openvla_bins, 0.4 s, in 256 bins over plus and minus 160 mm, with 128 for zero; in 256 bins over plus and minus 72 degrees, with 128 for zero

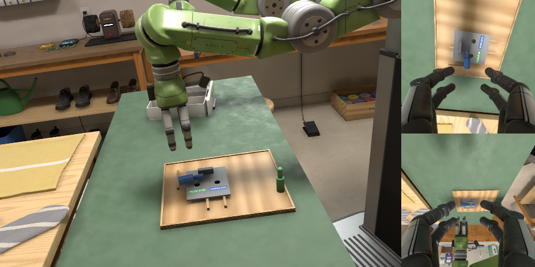R -43 -231 1063, 14 99 -4, 99 -14 0, 46, tips 18 -31 146, 18 31 147, -18 31 147, -18 -31 147. L -51 8 855, 14 88 45, 16 43 -89, 56, tips 18 39 147, 18 -33 146, -18 -33 146, -18 34 147. Base. Camera 551, -13 -88 -46

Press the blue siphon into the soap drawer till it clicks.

129 121 131 127 125 127 92 128 128 128 128 128 128 128 128 128 128 128 128 127 129 132 128 128 128 113 128 127 128 128 126 128 128 126 128 128 129 128 128 128 128
